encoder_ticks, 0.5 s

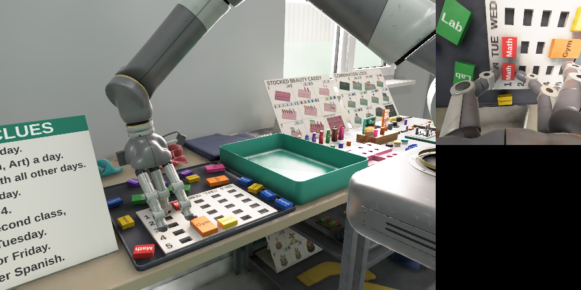R joints -24 45 14 90 -33 64 -148, 546 310 42, -7 -10 -99, -99 9 6, 32, tips 0 -29 176, 30 111 167, 0 26 179, -30 111 167. Torso joints 722. Base. Camera -83 562 387, 79 -54 -29, -57 -82 -3
1776,2557,2207,3069,1678,2772,362,32,0,-29,176,30,111,167,0,26,179,-30,111,167,722,0,0,2048

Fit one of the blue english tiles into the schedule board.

1804,2563,2223,3012,1669,2814,282,32,0,-29,176,30,122,159,0,27,178,-30,122,160,722,0,0,2048
